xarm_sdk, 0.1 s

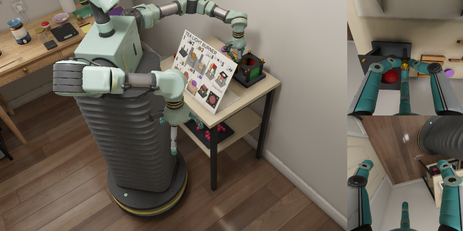R 389 -346 392, 0 0 -100, 0 100 0, 142, tips 0 -82 147, 71 41 147, -71 41 147. L 537 413 132, 0 0 -100, -99 17 0, 16, tips 0 16 147, 15 -9 146, -12 -7 147. Base. Camera 599 -975 1235, -22 63 -75, 97 22 -10
right.set_servo_cartesian([389.1, -346.1, 391.6, 179.9, -0.1, -180.0])
right.set_gripper_position(850)
right.move_thumb(0.0, -81.8, 146.7)
right.move_index(70.7, 40.8, 146.7)
right.move_middle(-70.7, 40.9, 146.7)
left.set_servo_cartesian([536.9, 412.7, 132.3, 179.7, 0.0, -99.8])
left.set_gripper_position(96)
left.move_thumb(0.0, 16.4, 146.6)
left.move_index(14.8, -8.7, 146.3)
left.move_middle(-12.2, -7.5, 147.0)
base.move(0.0, 0.0, 0.0)

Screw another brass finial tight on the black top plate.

right.set_servo_cartesian([389.1, -346.2, 391.6, 180.0, -0.1, -180.0])
left.set_servo_cartesian([536.8, 412.4, 131.9, 179.7, -0.1, -106.3])
left.set_gripper_position(0)
left.move_thumb(0.0, 7.4, 142.4)
left.move_index(2.3, -1.0, 140.6)
left.move_middle(-2.8, -1.9, 141.3)
